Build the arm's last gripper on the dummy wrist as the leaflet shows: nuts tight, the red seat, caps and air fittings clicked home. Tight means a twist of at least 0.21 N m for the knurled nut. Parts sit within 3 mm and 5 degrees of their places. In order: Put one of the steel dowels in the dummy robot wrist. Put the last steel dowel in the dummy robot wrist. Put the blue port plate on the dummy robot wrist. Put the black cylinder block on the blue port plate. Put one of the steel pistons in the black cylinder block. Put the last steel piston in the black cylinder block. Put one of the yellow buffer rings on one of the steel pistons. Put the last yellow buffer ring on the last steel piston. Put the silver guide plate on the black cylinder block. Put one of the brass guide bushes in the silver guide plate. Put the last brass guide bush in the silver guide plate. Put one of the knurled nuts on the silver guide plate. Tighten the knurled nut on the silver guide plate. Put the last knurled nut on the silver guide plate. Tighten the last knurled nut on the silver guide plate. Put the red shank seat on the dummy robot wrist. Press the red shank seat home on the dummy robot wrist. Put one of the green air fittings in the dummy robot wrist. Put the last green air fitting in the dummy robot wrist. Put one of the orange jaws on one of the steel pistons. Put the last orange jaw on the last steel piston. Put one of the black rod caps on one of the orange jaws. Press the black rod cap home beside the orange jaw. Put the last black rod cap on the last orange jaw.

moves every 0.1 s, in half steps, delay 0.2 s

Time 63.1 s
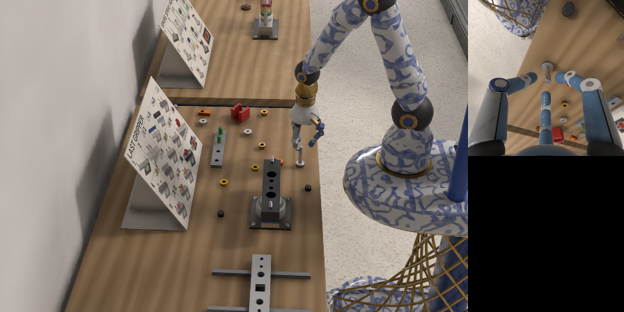C537 R550799668500600500400500506034t500475647i522513646m478513646e589668644

R496524501t500505500i496498500m504498500
R498528501t500505500i496498500m504498500
R500526500t500505500i496498500m504498500
R500520500t500505500i496497500m504498500
R500514500t500505500i496497500m504497500
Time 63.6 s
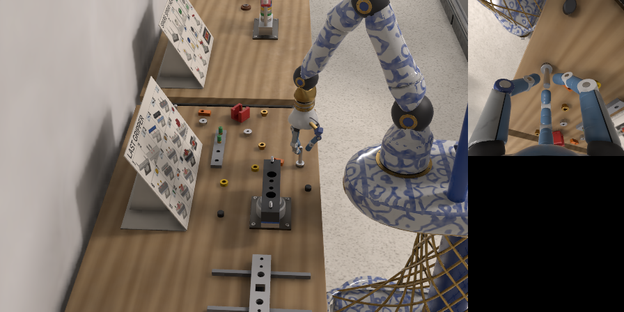C537 R549804668500600500400500506024t500481647i518511646m482510646e584671646

R500508500t500505500i496497500m504497500
Rt500505500i496498500m504497500
R500500500t500505500i496498500m504498500
Rt500500499i499500500m504498500
Rt500505497i494496497m506497497
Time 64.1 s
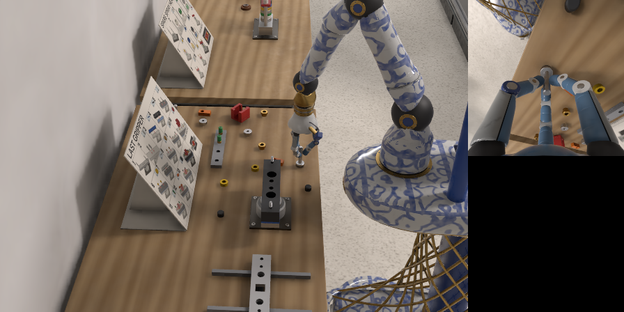C537 R549807668500600500400500506011t500488647i512507647m487507647e582672647

Rt500512493i485491491m514492491
Rt500518490i479488485m520489485
Rt500514493i483490489m516491490
Rt500513493m515491490
R500496500
